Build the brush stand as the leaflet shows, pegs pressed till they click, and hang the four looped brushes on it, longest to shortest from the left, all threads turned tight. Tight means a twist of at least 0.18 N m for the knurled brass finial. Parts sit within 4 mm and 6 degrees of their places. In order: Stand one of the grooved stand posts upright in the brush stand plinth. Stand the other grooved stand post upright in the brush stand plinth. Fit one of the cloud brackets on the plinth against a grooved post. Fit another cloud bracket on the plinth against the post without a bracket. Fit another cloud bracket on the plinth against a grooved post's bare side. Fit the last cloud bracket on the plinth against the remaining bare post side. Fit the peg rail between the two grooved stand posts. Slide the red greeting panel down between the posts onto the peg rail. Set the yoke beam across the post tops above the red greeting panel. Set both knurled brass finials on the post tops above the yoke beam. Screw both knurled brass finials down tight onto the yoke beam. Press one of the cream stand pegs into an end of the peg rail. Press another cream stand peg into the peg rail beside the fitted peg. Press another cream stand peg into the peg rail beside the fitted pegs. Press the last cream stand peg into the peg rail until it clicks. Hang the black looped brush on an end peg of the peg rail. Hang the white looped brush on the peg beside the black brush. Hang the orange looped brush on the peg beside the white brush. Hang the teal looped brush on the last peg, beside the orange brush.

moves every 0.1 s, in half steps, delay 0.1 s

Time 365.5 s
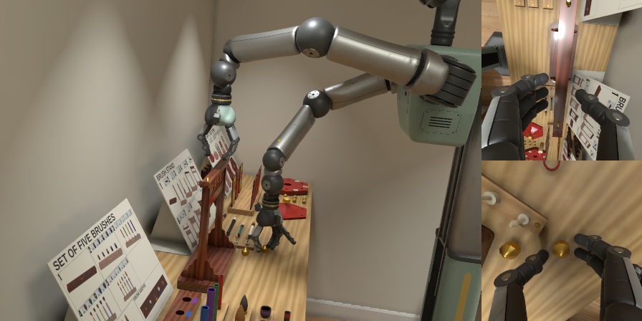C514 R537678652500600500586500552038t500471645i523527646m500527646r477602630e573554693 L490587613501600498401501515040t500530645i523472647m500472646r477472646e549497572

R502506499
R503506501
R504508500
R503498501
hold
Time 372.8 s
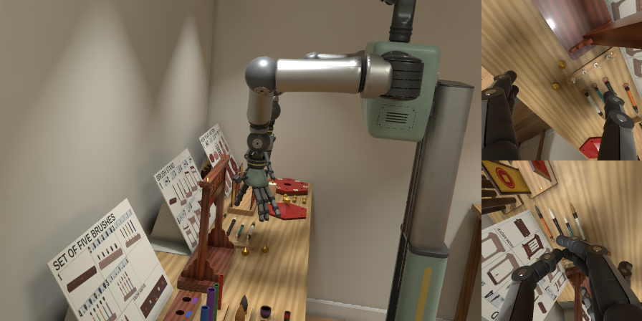C514 R522624708483598502586516452000t500493645i523501646m500507647r477594636e577523760 L521641644500600500434500576126t500575645i523426647m500426647r477398629e520524585

hold
L495502498
hold
hold
hold
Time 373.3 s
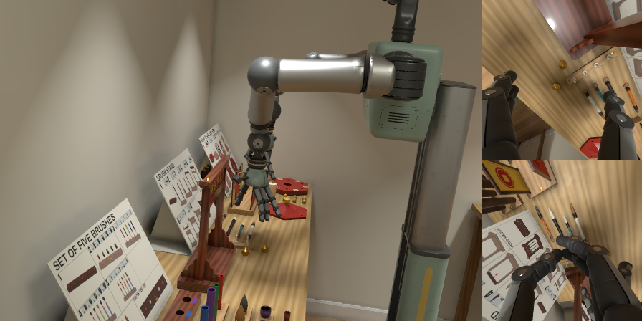C514 R522624708483598502586516452000t500493645i523501646m500507647r477594636e577523759 L521641644500600500434500576126t500575645i523426647m500426647r477398629e520524585

L506506498t500499500i500501500m500501500
L503516497t500496500i500505500m500505500
L501524497t500492500i500508500m500508500
L500530500t500490500i500510500m500510500
L504534499t500490500i500511500m500510500
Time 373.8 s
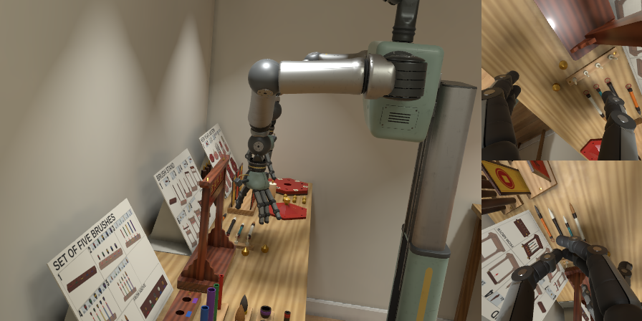C514 R523624708483598502586516452000t500493645i523501646m500507647r477594636e577523759 L522644644500600500434500575123t500571646i523431647m500431647r477398629e520527586

L504532499t500492499i500511500m500511500
L504532499t500493499i500511500m500511500
L504534499t500494499i500511500m500511500
R501498497 L504546499t500494500i500511500m500511500e511548500
L501556497t500493500i500511500m500511500e515560499
